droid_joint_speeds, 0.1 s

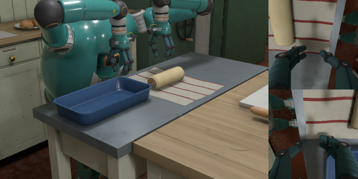R joints 146 72 -85 136 119 -82 93, 331 -117 56, 0 0 -100, 100 0 0, 34, tips 0 -26 146, 12 25 147, -12 25 147. L joints 129 60 -62 123 -67 100 -85, 377 80 81, 1 0 -100, -100 1 -1, 36, tips 0 27 145, 12 -26 146, -12 -26 146. Torso joints 321. Base. Camera 1376 -1103 521, -65 67 -36, 72 70 -2

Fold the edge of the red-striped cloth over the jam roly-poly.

[-0.09, -0.02, -0.04, 0.03, -0.12, 0.06, 0.03, 0.73, 0.000, 0.000, 0.000, 0.000, 0.000, 0.000, 0.000, 0.000, 0.000, -0.14, 0.22, 0.07, 0.49, 0.03, -0.14, 0.22, 0.76, 0.000, -0.036, -0.005, 0.000, 0.029, 0.005, 0.000, 0.029, 0.005, 0.000, 0.000, 0.000, 0.00]
